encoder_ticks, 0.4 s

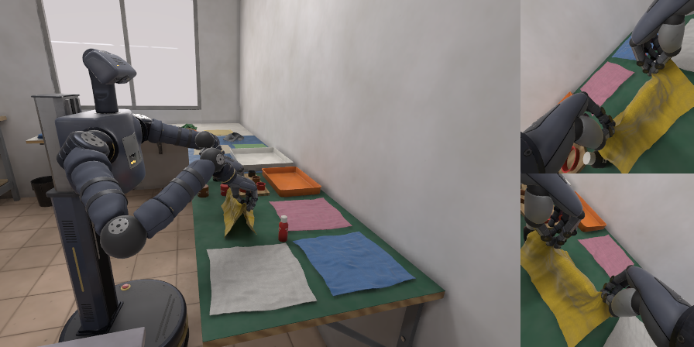R joints 53 49 -46 117 58 -74 26, 532 -162 107, 6 6 -100, 87 49 8, 0, tips 20 53 118, 22 62 127, 4 54 124, -13 50 122, -27 52 109. L joints 72 22 -74 117 37 -97 77, 499 -4 108, 8 -4 -100, -99 12 -8, 0, tips 15 -38 122, 21 -49 125, 8 -48 123, -12 -47 122, -28 -49 109. Torso joints 605. Base. Camera 518 -1020 522, 8 94 -33, 100 -7 3
2649,2607,1527,3382,2705,1202,2338,0,20,53,118,22,62,127,4,54,124,-13,50,122,-27,52,109,2869,2298,1208,3381,2473,947,2919,0,15,-38,122,21,-49,125,8,-48,123,-12,-47,122,-28,-49,109,605,0,0,2048

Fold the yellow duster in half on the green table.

2694,2589,1542,3362,2724,1179,2328,0,21,79,100,19,30,113,5,45,119,-13,50,122,-27,52,109,2904,2296,1237,3367,2498,934,2890,0,21,-76,100,18,-23,112,5,-40,119,-12,-47,122,-28,-49,109,604,0,0,2048
